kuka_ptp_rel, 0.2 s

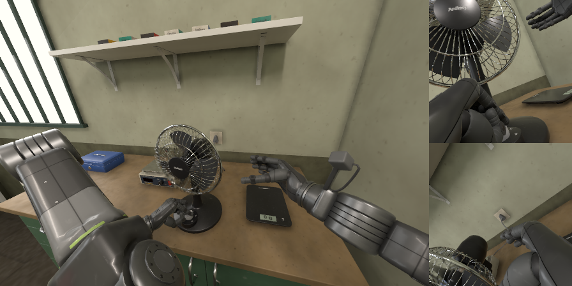R joints 97 -1 -88 93 -140 10 -41, 330 330 285, -54 83 -11, 84 55 2, 96, tips 15 -11 123, 21 104 125, 4 104 125, -13 105 121, -28 103 103. L joints 43 125 -124 127 77 78 8, 186 485 61, 82 -10 -57, -57 -25 -78, 0, tips 21 -44 81, 18 -45 124, 7 -43 74, -10 -40 66, -23 -39 60. Torso joints 278. Camera 66 83 507, 48 80 -37, 85 -53 -4

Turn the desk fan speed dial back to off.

L: PTP_REL {A1 0.02, A2 -0.13, A3 0.74, A4 -0.66, A5 0.35, A6 -0.44, A7 0.68}
